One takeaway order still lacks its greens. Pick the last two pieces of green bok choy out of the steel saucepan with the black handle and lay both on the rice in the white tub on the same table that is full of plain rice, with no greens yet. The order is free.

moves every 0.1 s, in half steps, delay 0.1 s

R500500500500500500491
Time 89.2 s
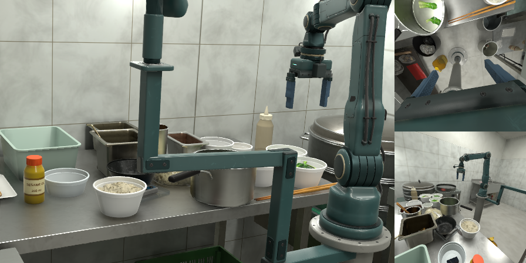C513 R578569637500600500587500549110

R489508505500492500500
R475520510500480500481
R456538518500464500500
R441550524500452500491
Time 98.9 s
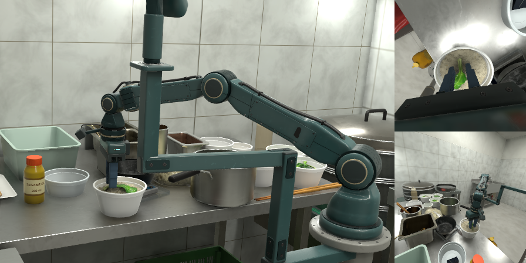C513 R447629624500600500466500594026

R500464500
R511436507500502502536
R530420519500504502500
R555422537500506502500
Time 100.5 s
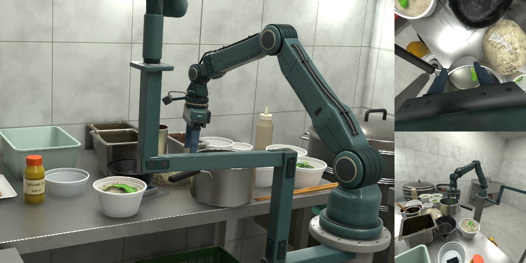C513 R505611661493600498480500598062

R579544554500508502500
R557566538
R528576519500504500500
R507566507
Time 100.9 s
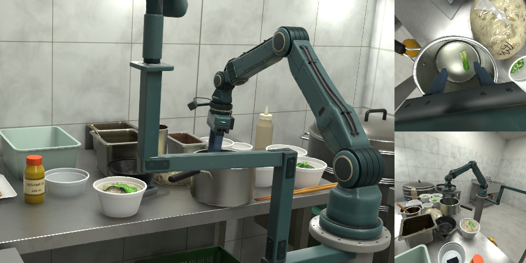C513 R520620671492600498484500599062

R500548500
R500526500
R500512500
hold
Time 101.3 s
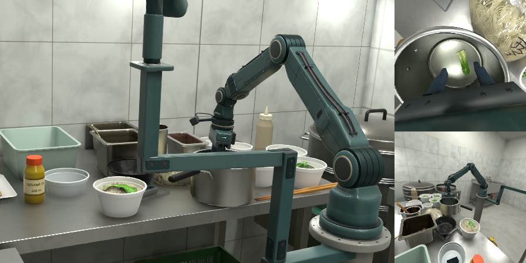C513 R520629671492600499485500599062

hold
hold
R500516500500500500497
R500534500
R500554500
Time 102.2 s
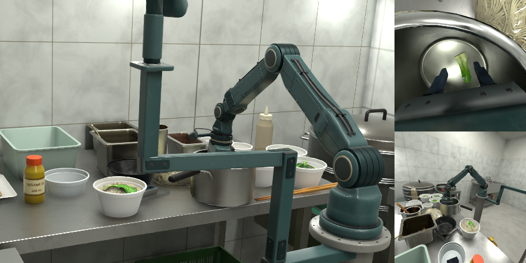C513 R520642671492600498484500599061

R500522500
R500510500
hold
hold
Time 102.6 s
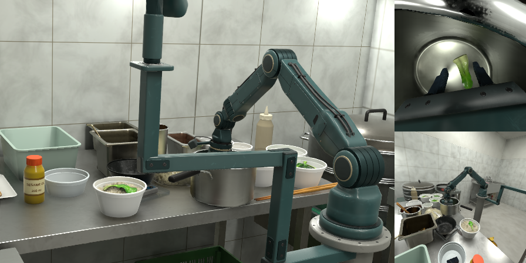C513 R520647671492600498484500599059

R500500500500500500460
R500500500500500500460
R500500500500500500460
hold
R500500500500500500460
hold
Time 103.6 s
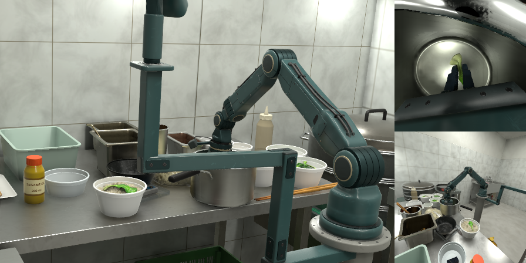C513 R520647671492600498484500599012

R502462498
R504442496
R504428496
R505420494
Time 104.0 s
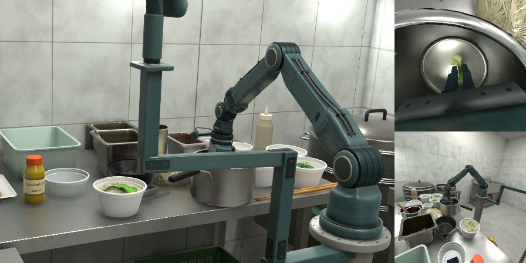C513 R521635671492600499484500599012

R505432494
R504450496
R502472498
hold
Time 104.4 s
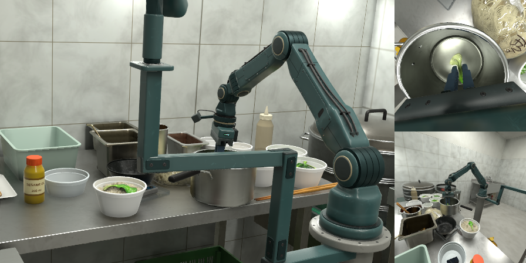C513 R522624670492600499484500599012

hold
hold
hold
R500478500
R500452500
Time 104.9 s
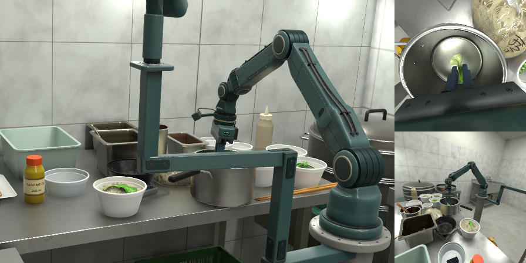C513 R522623670492600498484500599012

R492424497
R481410492
R456420476502502500500
R431444461
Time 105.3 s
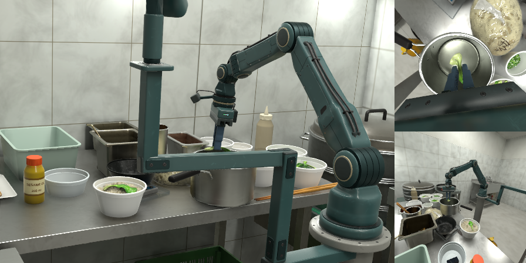C513 R519608669492600499484500599012

R414476452500504498500
R406496451
R403504448500502498500
R403504448500502498500
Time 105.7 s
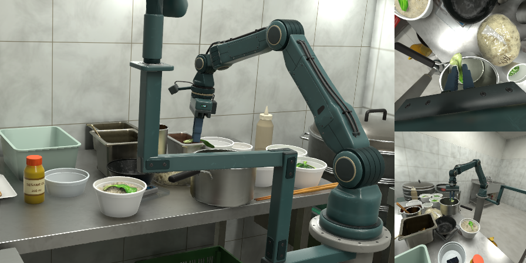C513 R499604658493600500486499599012

R403504446
R403506446500504500500
R403504448502504500500
R404504449
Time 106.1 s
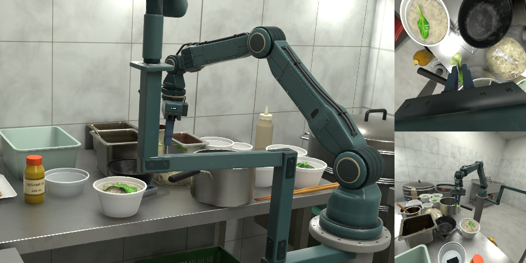C513 R481605649494600500489499599012

R403506448500502498500
R406510449500502498500
R410526451502502500500
R416544456502502500500
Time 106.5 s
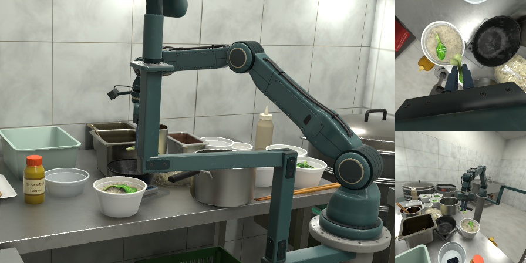C513 R461606638496600501490498599012

R437568470500504498500
R459580484
R479576492
R490560497
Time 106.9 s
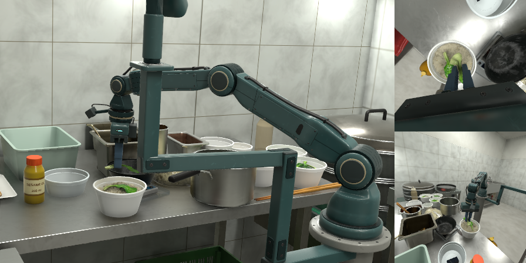C513 R450620633497600502492498600012

R498542500
R498530500
R498512502
R500504500
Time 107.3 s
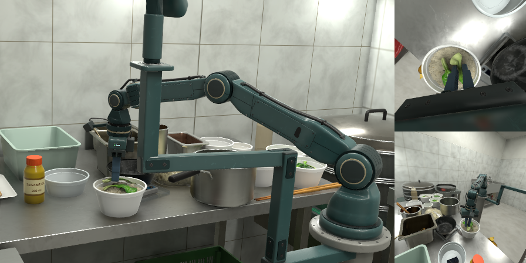C513 R449628633497600502492498600012

hold
R500500500
hold
hold
R500500500500500500521
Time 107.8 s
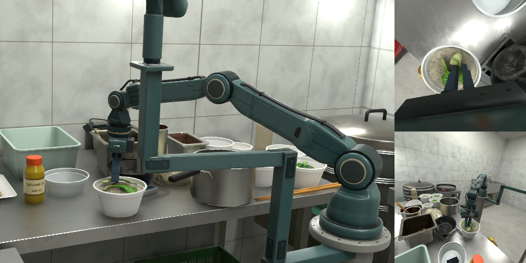C513 R449628633496600502492498600012

hold
hold
hold
hold
hold
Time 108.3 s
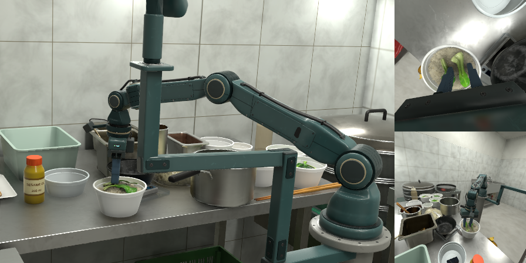C513 R449628633496600502492498600033

R500490500
R500474500
R502450500500500500540
R504426498500500500540
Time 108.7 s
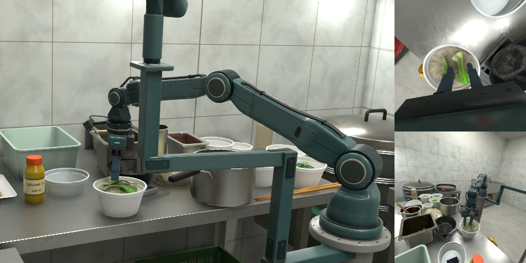C513 R449623633496600502492498600033

R511412495500500500540
R519408488500500500540
R528414483500500500531
R534424481
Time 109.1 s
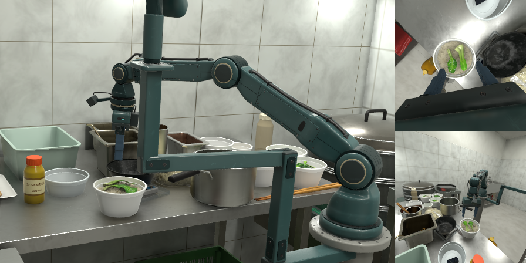C513 R452607631496600502492498600076

R532444483
R523462486
R513478491
hold
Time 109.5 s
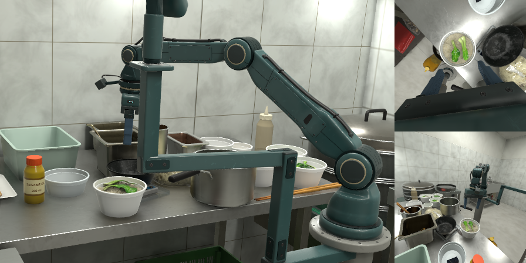C513 R457596628496600502492498600080

hold
hold
hold
hold
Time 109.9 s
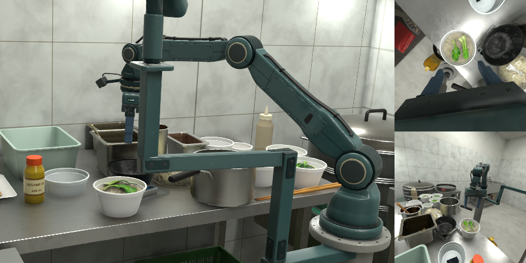C513 R457596627496600502492498600080

hold
hold
hold
hold
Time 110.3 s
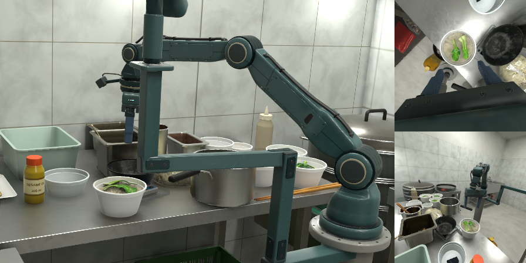C513 R457596627496600502492498600080

done
